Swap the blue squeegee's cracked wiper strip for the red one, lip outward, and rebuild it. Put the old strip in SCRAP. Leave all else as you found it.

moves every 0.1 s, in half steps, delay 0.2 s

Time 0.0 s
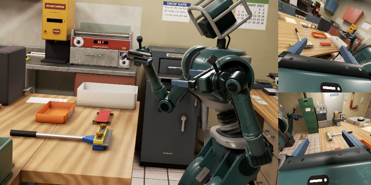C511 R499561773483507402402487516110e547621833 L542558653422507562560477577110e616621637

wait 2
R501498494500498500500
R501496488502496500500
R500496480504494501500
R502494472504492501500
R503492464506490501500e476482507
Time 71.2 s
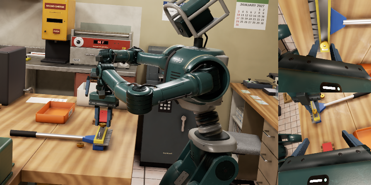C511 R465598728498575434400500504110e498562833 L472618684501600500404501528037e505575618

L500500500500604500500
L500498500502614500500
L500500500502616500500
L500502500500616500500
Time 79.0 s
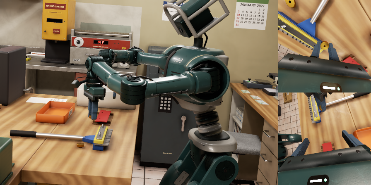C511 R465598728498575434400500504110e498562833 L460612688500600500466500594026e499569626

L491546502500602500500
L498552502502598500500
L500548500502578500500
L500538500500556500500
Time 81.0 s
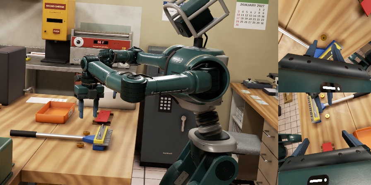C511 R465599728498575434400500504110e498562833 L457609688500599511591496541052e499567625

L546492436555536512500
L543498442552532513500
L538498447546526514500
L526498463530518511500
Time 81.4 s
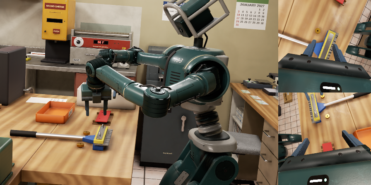C511 R465598728498575434400500504110e498562833 L466604675501588548599493511056e518573603

L515500479517510508500
L506500491507504504500
L503500496504502501500
hold
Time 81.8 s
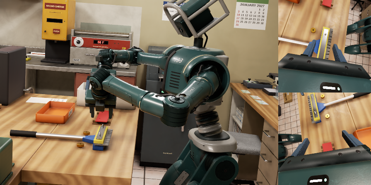C511 R465598728498575434400500504110e498562833 L471604668501576565600500499056e533578595

hold
hold
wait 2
L501514504498500500491
L501530506
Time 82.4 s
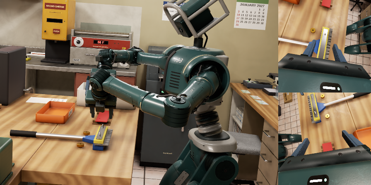C511 R465598728498575434400500504110e498562833 L472604668501575566600500498056e534578594

L500548510
L501560513
L500556510
L501542504
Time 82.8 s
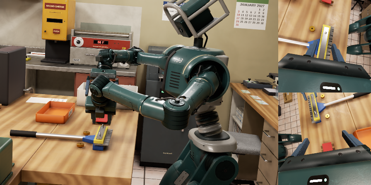C511 R465598728498575434400500504110e498562833 L472612670501576565600500498047e534580595

L502534502
L500524500
L500512500
hold
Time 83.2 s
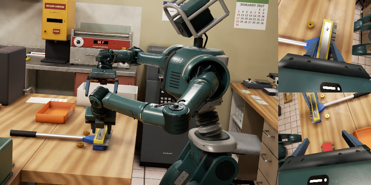C511 R465598728498575434400500504110e498562833 L472621671502576565600500498047e535584596

L500500500
L498500500500500500482
hold
hold
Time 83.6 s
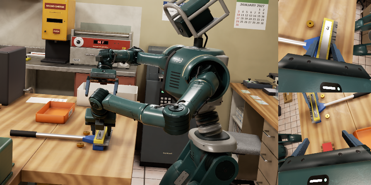C511 R465598728498575434400500504110e498562833 L472622671501576565600500498046e535585596

hold
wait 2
L500490500500500500490
L500482500
L500472500
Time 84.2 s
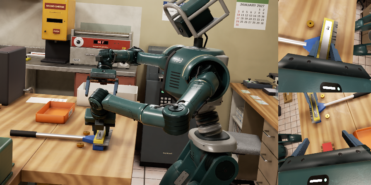C511 R465598728498575434400500504110e498562833 L472622671502576565600500498035e535585596

L500462500
L500458500
L501458496
L501460476
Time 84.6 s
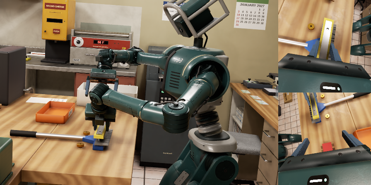C511 R465598728498575434400500504110e498562833 L472616671501576565600500498035e534583596

R500500498500500500462 L500462453
R503498486 L500478433
R504496472 L498492420e530480482
R507494446502500500500 L498498414
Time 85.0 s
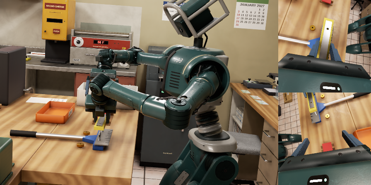C511 R465598728498575434400500504110e498562833 L472607665501576565600500498035e536579594

R512492425 L497496416
R516496405502498500500 L500498414
R516500397502498500500 L500498414
R516504397502500500500e446486407 L499498416
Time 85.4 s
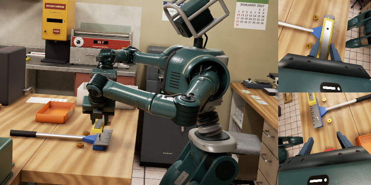C511 R467597717498576435400500504073e491561825 L471606647501575566600500498035e542576591

R516510397504500501500e453482402 L499498418
R518516397 L501498429
R517520399502498500500 L500498441
R513522407 L498498459
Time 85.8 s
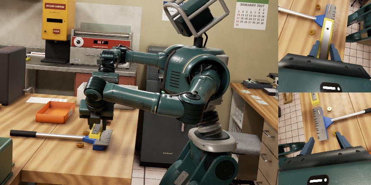C511 R470598694498577436400500503072e478558805 L471605628501575566600500498035e544574589

R511524420502500500500 L499498475
R508520442 L500498490
R505512466500500500500
R503506486
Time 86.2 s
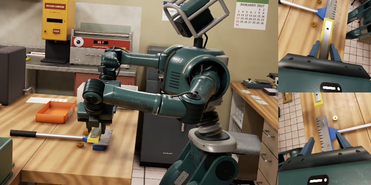C511 R474603673499578438400500502072e473559784 L471605619502576565600500498035e544573589

L500500500
hold
hold
R500500500
hold
